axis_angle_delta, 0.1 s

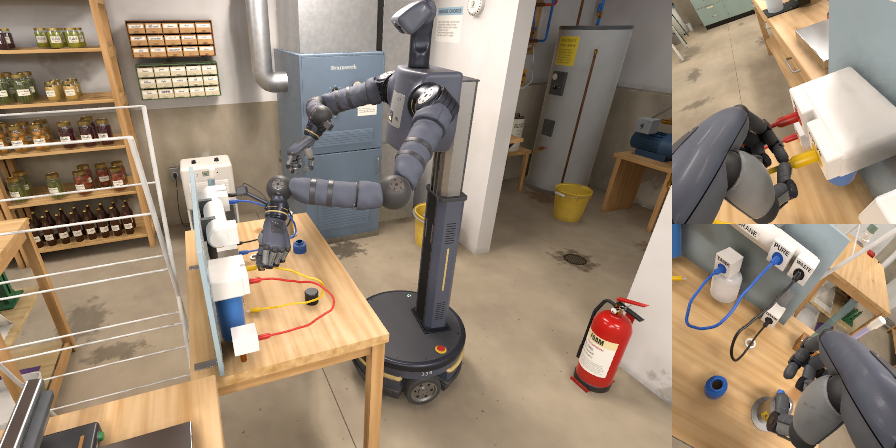R 464 5 274, -3 14 -99, 97 23 0, 8, tips 18 30 106, 18 64 108, 6 43 74, -10 41 66, -21 40 60. L 632 478 191, 39 6 -92, 16 -99 0, 0, tips 18 -38 106, 19 -52 108, 7 -44 70, -10 -40 63, -21 -40 57. Base. Camera 597 1388 766, -17 -88 -45, -98 19 -1

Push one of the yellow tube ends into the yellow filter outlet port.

right position: -0.1 -0.1 0.0; gripper: 0.8; thumb: 0.0 0.0 0.0; index: 0.0 0.0 0.0; middle: 0.0 0.0 -0.1; ring: 0.0 0.0 -0.1; little: 0.0 0.0 0.0
left position: 1.9 0.1 0.0; rotation: -0.16 -0.83 -0.54 0.6; gripper: 0.0; thumb: 0.0 -0.5 -0.2; index: 0.1 0.7 -0.3; middle: 0.0 0.0 0.0; ring: 0.0 0.0 -0.1; little: 0.0 0.0 0.0
base: 0.0 0.0 0.0
